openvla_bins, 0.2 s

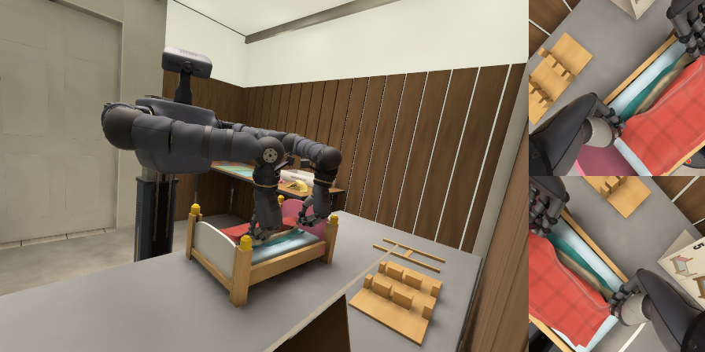R -26 145 638, -54 62 56, 58 76 -29, 0, tips 14 39 124, 20 52 126, 4 50 125, -13 47 122, -27 49 110. L 118 145 785, -54 62 57, -31 -77 56, 0, tips 14 -45 122, 22 -50 126, 4 -48 124, -13 -47 122, -28 -49 110. Base. Camera 390, 13 -98 -16

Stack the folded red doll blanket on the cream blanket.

128 128 128 128 128 128 1 128 128 128 128 128 128 128 128 128 128 128 128 128 128 128 128 128 128 128 128 129 0 128 128 128 128 128 128 128 128 128 128 128 128 128 128 128 128 128 128
